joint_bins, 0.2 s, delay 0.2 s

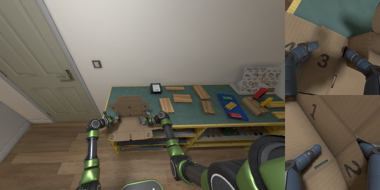R joints 3 11 75 53 -82 -8, 643 -78 31, 74 56 -38, 67 -56 48, 55, tips 0 -31 144, 12 35 147, -12 47 145. L joints 5 4 95 51 -67 84, 616 172 46, 52 -9 -85, 23 -94 24, 62, tips 0 35 145, 12 -35 146, -12 -54 147. Torso joints 682. Base. Camera 109 -11 840, 70 -11 -71, -15 -99 0

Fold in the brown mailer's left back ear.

128 128 128 128 128 128 85 128 130 128 128 128 128 128 127 128 125 130 125 128 132 119 99 128 128 128 128 128 128 128 133 127 128 128 128 128
